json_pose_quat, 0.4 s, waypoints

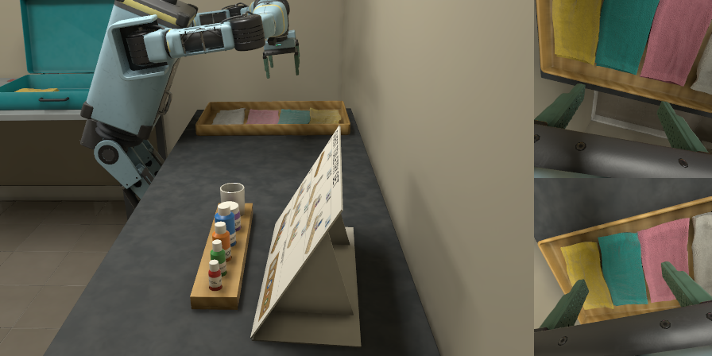R 501 -28 222, 10 -1 -99, -99 10 -10, 97. L 523 175 221, 12 -2 -99, -99 11 -12, 96. Base. Camera 391 -1906 624, 2 92 -40, 100 -3 -2
{"right": {"position": [0.501, -0.028, 0.222], "rotation": [0.033, -0.670, 0.740, -0.038], "gripper": 0.097}, "left": {"position": [0.523, 0.175, 0.221], "rotation": [0.038, -0.666, 0.744, -0.045], "gripper": 0.096}, "base": [0.000, 0.000, 0.000]}

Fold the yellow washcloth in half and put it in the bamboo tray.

{"right": {"position": [0.486, -0.027, 0.250], "rotation": [0.002, -0.671, 0.742, 0.000], "gripper": 0.100}, "left": {"position": [0.508, 0.178, 0.248], "rotation": [0.004, -0.666, 0.745, -0.006], "gripper": 0.100}}
